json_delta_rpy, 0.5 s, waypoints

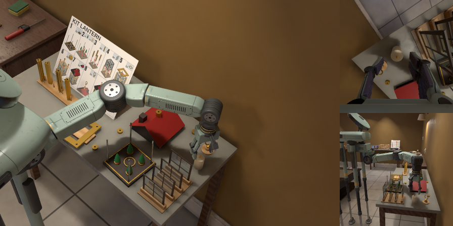R 686 -472 113, 0 0 -100, -78 63 0, 64. Base. Camera -303 -812 1504, 59 30 -75, 54 -84 8

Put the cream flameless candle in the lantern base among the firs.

{"arm": {"position": {"x": 1.4, "y": 4.4, "z": -53.0}, "rotation": {"roll": -0.1, "pitch": 0.4, "yaw": 0.7}, "grip": 0.43}}
